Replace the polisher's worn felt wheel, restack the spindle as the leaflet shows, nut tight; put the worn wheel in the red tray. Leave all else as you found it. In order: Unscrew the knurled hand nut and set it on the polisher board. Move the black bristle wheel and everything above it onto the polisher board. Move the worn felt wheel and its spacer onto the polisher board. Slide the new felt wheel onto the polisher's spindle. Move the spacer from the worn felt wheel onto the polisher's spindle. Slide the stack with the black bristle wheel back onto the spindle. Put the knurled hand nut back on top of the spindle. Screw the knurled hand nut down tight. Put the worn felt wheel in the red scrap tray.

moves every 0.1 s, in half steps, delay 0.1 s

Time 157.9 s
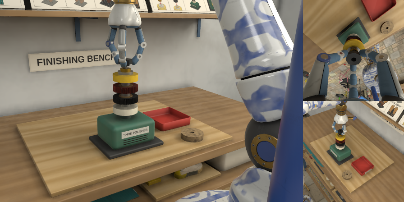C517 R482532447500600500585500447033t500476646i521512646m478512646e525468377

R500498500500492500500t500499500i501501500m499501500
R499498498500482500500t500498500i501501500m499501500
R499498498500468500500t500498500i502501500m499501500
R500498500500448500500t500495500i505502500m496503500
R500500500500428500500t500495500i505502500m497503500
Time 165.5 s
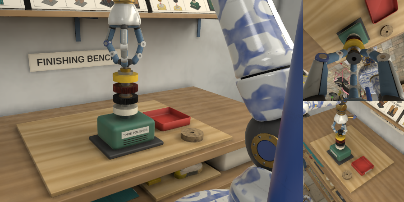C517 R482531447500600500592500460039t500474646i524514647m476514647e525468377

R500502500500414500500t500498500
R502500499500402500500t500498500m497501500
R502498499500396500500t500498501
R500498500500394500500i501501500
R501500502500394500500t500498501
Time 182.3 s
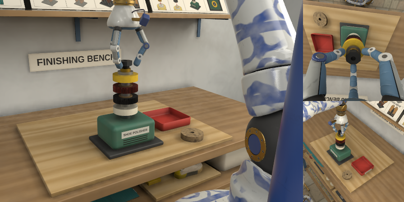C517 R482532447500600500404500473048t500468646i528516647m472516646e535469385

hold
R500500500500496500500
hold
hold
Rt500502500i497498499m502499500
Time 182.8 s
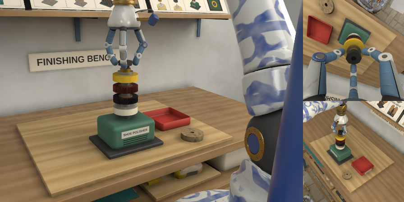C517 R482532447500600500415500448048t500468646i528516647m472516646e536470386

Rt500504500i495497499m504498500
Ri495498500
Rt500504500i496498500m504498500
Rt500504500i501501500m504498500
Rt500504500m504498500
Rt500499500m504498500
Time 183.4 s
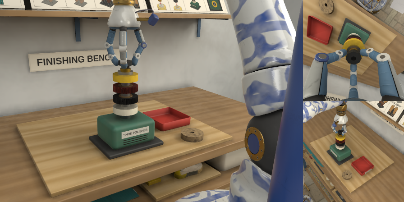C517 R482532447500600500415500448038t500473646i524514647m477514646e536470386

Rm504498500
Rt500505498i495497498m505497498
Rt500513496i486492495m513492494
R502500499500502500500t500514495i484491493m515491492
R502498499500516500500t500515494i482489492m518489490
R502498499500536500500t500518492i479488489m522487487
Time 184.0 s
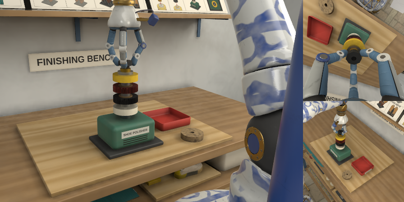C517 R482533447500600500414500448033t500475646i523513646m480512646e536470386

R502498499500564500500i478487488m523486486
R499498498500590500500t500519492
R499498498500602500500t500520491i476486487m524485485
R499498498500602500500t500523489i473485484m527484482
R499498498501602502500t500525487i471483482m530483479
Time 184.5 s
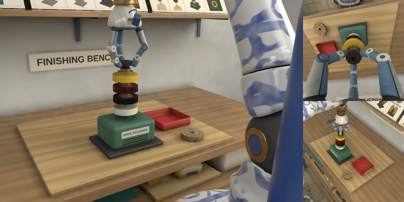C517 R482533447500600500402500518032t500476646i522513645m480511646e534469384

R499498498501604502500t500526486i470482481m531482478
R499496498500604500500
R497496500500604500500
R497496500502602499500
R497496500503602500500
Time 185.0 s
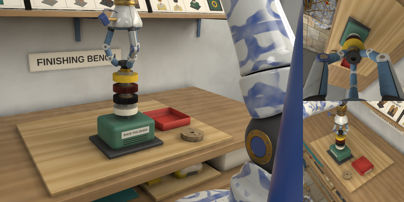C517 R482533447500600500457500590032t500476646i521513645m480511646e531469382

R497496500501604502500
R497496500501604502500e496500498
R496496501500604500500
R496496501502602499500
R497496502502602499500
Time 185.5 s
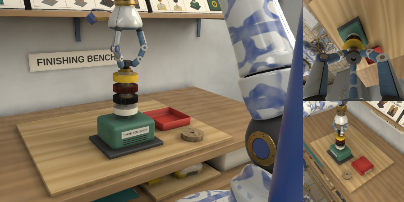C517 R482533447500600499539501592032t500476646i521513645m480511646e530469380

R497496502503604500500
R497496502503604500500
R497496502501600502500
R497496502500578500500
R498496504502556499500
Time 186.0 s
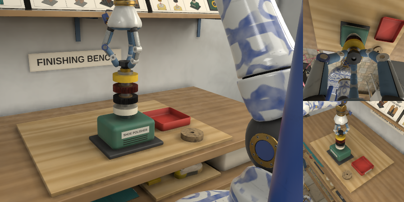C517 R482533446500600500599500516032t500476645i522512645m481513646e527468378

R498496504502544499500i468484480
R498496504501540502500
R499496506501536502500t500525487i466486479m528477478
R501496504500532500500
R501496504500528500500i465488479m527475478
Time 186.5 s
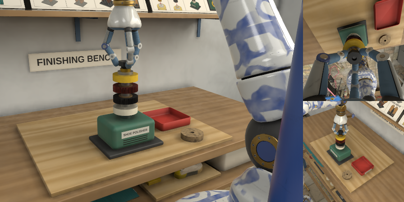C517 R482533446500600500598500480033t500477645i525510646m484516645e526468377

R502496506500526500500
R502496506i462491479m524472478
R502496506500508500500i462492479m524470478
Ri463494480m523469479
hold
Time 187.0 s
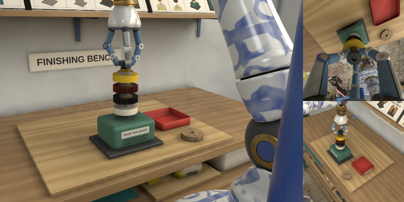C517 R482533447500600499594500467033t500477645i524508645m484518646e525469377

Rt500519491i471492485m522476483
Rt500507498i490498497m508492496
R501496502502500499500t500499500i501500500m501500500
Rt500499500i501501500m499500500
R500496500500502500500t500498500i502501500m499500500
R500488500t500498499m499500499
R502478499t500494500i504504500m494501499
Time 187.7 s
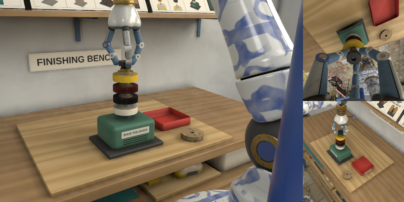C517 R482532447500600500594500467038t500474646i526509646m481520647e525469378

R502462499500496500500t500488500i509508500m486503499
R506450501500486500500t500484501i513512501m481504500
R522454504500470500500t500482501i515512501m481505501
R542466507500454500500t500485501i513510501m485505501
R558484510500436500500t500490500i508506500m491503500
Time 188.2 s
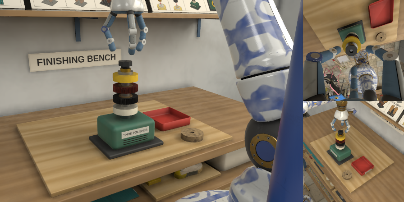C517 R485522448500600500598500481076t500454647i541522647m461525647e526468378

R567504512500422500500
R567520512500416500500
R561528511499412498500
R553534509499410498500
R548540510500410500500
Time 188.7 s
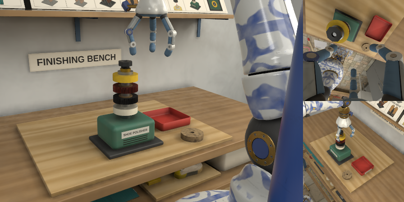C517 R501525451500600500585500552090t500447646i546526647m454527647e534465376

R543542509500410500500
R539542507500410500500
R533544506500410500500
R532546507500410500500
R529548507500410500500
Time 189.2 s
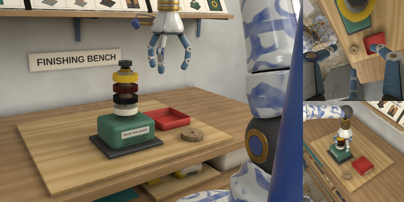C517 R512537453500600500520500598090t500447646i546526647m454527647e540464376

R528550505500410500500
R525550504500412500500
R522552504500412500500
R519554503500410500500
R519556503500410500500e519506521
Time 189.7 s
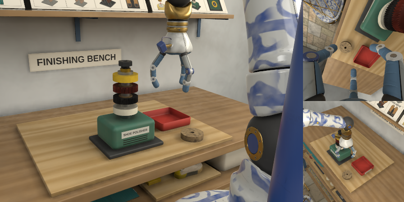C517 R519551454500600500442500581090t500447646i546526647m454527647e543465379

R519560503500410500500
R517564503500410500500
R514570502500410500500
R511572502500414500500
R508572501500422500500
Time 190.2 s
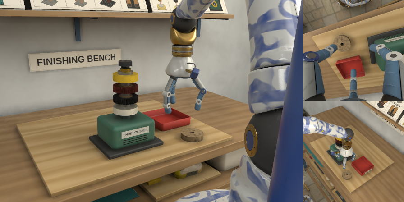C517 R523568455500600500401500512090t500447646i546526647m454527647e547468385

R506568501500434500500
R503550500501456502500
R500530500501476502500
R502514499502490499500
hold
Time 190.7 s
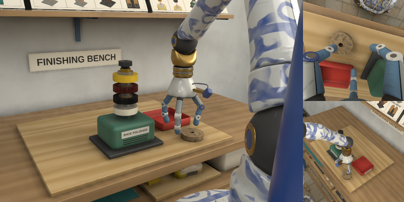C517 R524581455500600500405500469090t500447646i546526647m454527647e550472392

R500500500500500500500
hold
hold
Rt500489500i491495500m508495500
Rt500493501i488494501m511493501
Rt500494501i493496503m507496503
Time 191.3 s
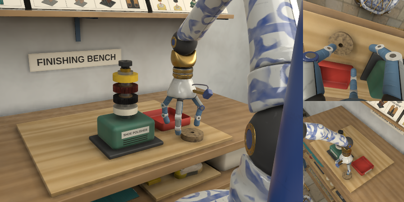C517 R524582455500600500405500469088t500441647i542524647m458525647e549472393

Rt500496502i493496503m507496503
Rt500495502i493496503m507496503
Rt500494500i490495501m509495501
Rt500492500i489494500m510494500
Rt500492499i488493499m511493499
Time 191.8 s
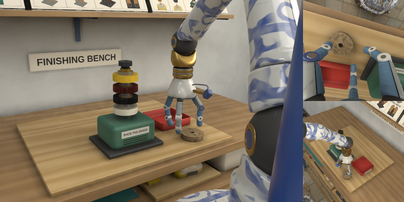C517 R524582455500600500405500469075t500433648i530518651m469518650e549472393

Rt500493500i488493499m511493499
Rt500493499i488493498m511494498
Rt500493499i488493497m512494498
Rt500492498m511494497
Rt500492498m506497498
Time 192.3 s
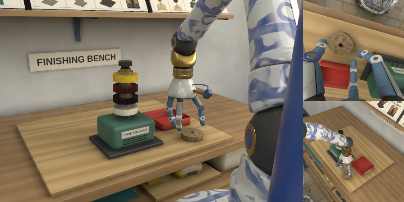C517 R524582455500600500405500469057t500421647i512507648m486508648e549472393

Rt500492498i497498499m504498499
Rt500494498
hold
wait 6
R500508500
R502518499
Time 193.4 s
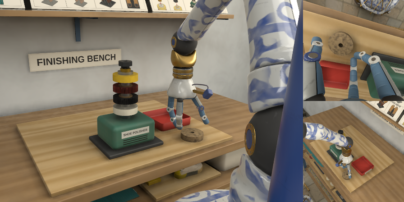C517 R524582455500600500405500469057t500411644i508505647m492505647e549472393

R503528500
R503532500
R504528499
R504522499
R504512499
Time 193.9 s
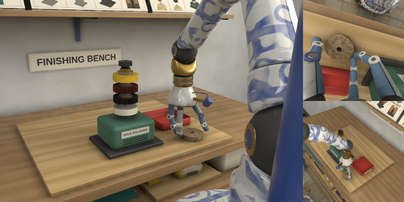C517 R525588455500600500405500469056t500411644i508505647m492505647e549475396

R501504502
hold
hold
Rt500506501
hold
Rt500508501
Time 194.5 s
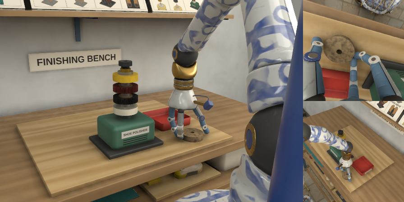C517 R525590455500600500405500469055t500412645i508505647m492505647e549475397

Rt500512501
Rt500513501
Rt500515501
Rt500518500i501499499m500497499
Rt500521501i501496499m500494498
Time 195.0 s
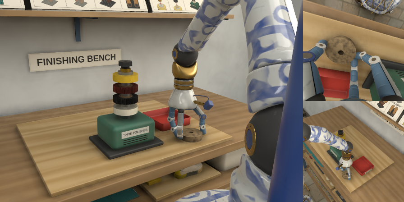C517 R525590455500600500405500469049t500425645i508507647m492508647e549475397

Rt500520502i501492498m500489497
Rt500518505i500488497m500485496
Rt500512506i499484496m502483495
hold
R500498500
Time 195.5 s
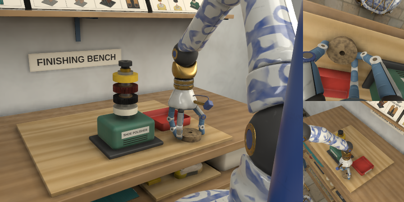C517 R525590455500600500405500469048t500427646i509508647m491508647e549475397

R500490500
R500478500
R497460507500504500500
R491444519500510500500
R481436540500518500500
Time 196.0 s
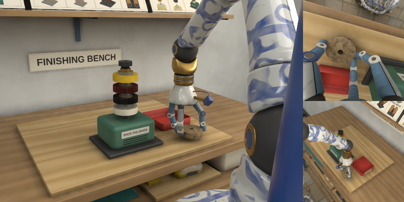C517 R525585455500600500405500470048t500423647i509504647m491505647e550474395

R472438561500526500500
R463454577500530500500
R460472586500532500500
R458494590500532500500
R457512589502530499500
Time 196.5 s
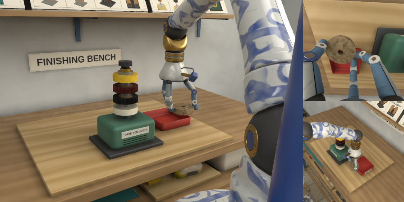C517 R517572472500600500400500492048t500423647i509504647m491505647e545479401

R463526577503526500500
R471532559503518500500
R483528541503512500500
R488520525
hold
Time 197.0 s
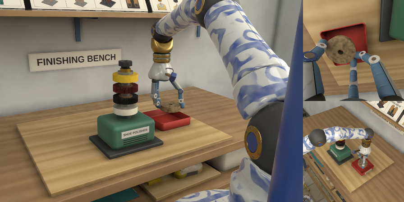C517 R509577489500600499401500513048t500423647i509504647m491505647e536497415

R498502504
hold
R500500500
hold
hold
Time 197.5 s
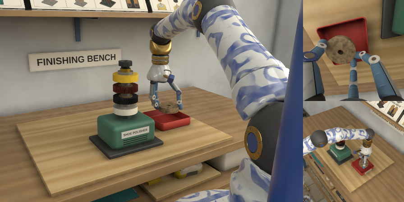C517 R508578491500600500401500513048t500423647i509504647m491505647e536499416

R504508499500506500500
R506518498500508500500
R506530498500508500500
R502536499
R500534500
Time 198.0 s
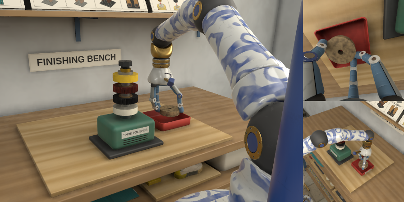C517 R509582491500600500402500517048t500423647i509504647m491505647e536499416

R500526500
R502520499
R500514500
R500506500
hold
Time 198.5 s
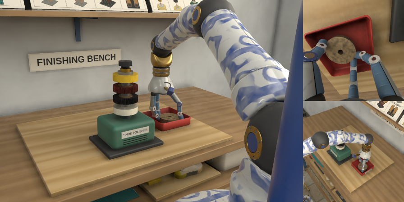C517 R509589491500600500402500518048t500423647i509504647m491505647e536502417

hold
Rt500499502i507505500m493504500
Rt500502502
R500500500t500503502i507504499m493504499
Rt500497500i506503499m495503500
